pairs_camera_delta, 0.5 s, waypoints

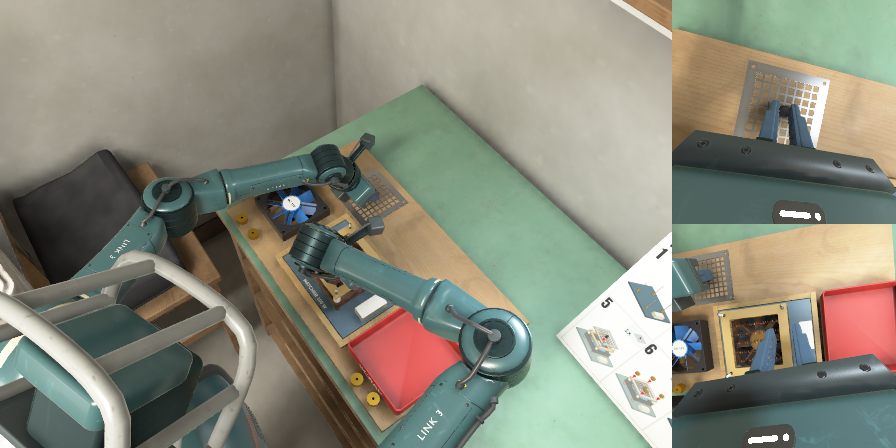R 50 79 1041, 40 21 89, 64 63 -43, 24. L 76 -68 1258, 44 22 87, 57 68 -46, 15. Base. Camera 1854, -3 -54 -84

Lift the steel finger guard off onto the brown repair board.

R: position x=+1 y=-4 z=+2 rotation rx=+0.7 ry=+4.0 rz=+4.6 | L: position x=+0 y=+0 z=+0 rotation rx=+0.0 ry=-0.1 rz=+0.1 grip=-15 | base forward=+0 left=+0 turn_left=+0.0
